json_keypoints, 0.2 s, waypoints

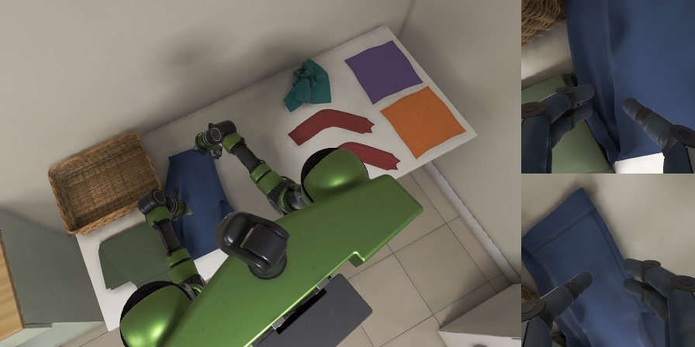R 619 -143 137, 6 6 -100, -69 -72 -8, 31, tips 0 -25 145, 12 23 146, -12 23 146. L 493 101 117, 19 5 -98, -64 -75 -16, 31, tips 0 24 146, 12 -24 147, -12 -24 147. Base. Camera -47 50 1560, 30 -20 -93, -62 -78 -3
{"right": {"points": [611.4, -149.7, 256.6, 636.4, -124.7, 139.2, 601.2, -161.3, 134.9], "thumb": [0.0, -24.8, 145.2], "index": [11.5, 23.3, 146.3], "middle": [-11.5, 23.1, 146.0]}, "left": {"points": [470.3, 95.3, 235.0, 476.9, 82.2, 113.2, 509.7, 120.4, 121.6], "thumb": [0.0, 24.4, 145.9], "index": [11.5, -23.6, 146.6], "middle": [-11.5, -24.0, 146.7]}, "base": [0.0, 0.0, 0.000]}

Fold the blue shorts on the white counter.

{"right": {"points": [612.1, -149.0, 256.4, 637.1, -124.0, 138.9, 601.9, -160.5, 134.7], "thumb": [0.0, -24.2, 145.2], "index": [11.5, 23.4, 146.2], "middle": [-11.5, 23.2, 145.9]}, "left": {"points": [471.0, 95.9, 234.7, 477.7, 83.0, 112.9, 510.3, 120.9, 121.2], "thumb": [0.0, 24.3, 145.9], "index": [11.5, -23.9, 146.7], "middle": [-11.5, -23.7, 146.3]}, "base": [5.6, 40.2, -0.105]}
